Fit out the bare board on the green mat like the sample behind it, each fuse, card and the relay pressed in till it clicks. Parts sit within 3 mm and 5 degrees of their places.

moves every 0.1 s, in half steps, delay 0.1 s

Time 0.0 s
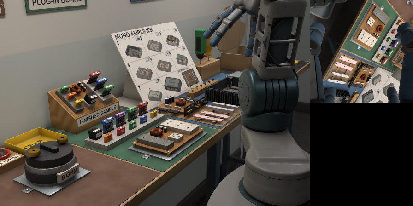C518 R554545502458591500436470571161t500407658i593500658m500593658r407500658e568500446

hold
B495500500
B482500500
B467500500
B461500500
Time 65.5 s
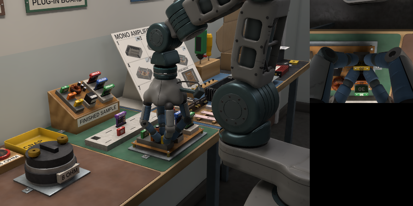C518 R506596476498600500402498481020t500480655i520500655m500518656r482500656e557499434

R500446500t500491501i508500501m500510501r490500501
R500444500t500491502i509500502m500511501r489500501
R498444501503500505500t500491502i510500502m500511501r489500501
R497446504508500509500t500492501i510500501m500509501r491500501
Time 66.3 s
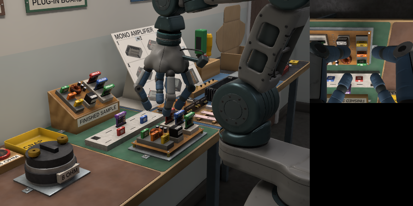C518 R505574477489599508402491481063t500459657i541500657m500540657r459500657e568502426

R491464508510500510500t500490500i511500500m500511500r489500500
R491468508510500510500t500494500i506500500m500506500r494500500
R489476509508500509500t500490500i511500500m500511500r489500500
R490480510508500509500
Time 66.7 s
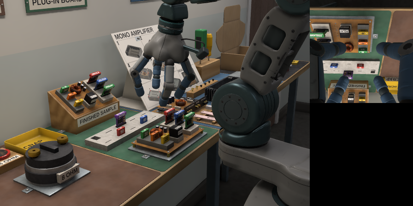C518 R503566479481597516403484480087t500447657i553500657m500552658r447500657e571504423

hold
R497496502t500498500
Ri501500500
hold
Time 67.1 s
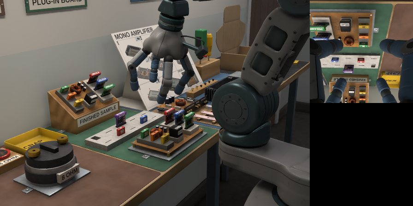C518 R502565480479596517404483480094t500443657i557500657m500556657r443500657e571504423

hold
hold
hold
hold
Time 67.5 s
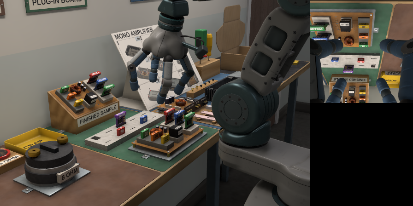C518 R502565480479596517404483480094t500443657i557500657m500556657r443500657e571504423

hold
hold
hold
hold
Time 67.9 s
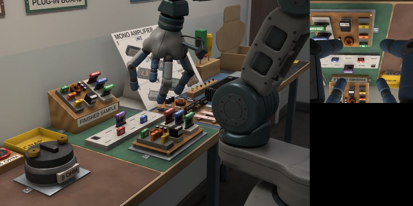C518 R502565480479596517404483480094t500443657i557500657m500556657r443500657e571504423

done
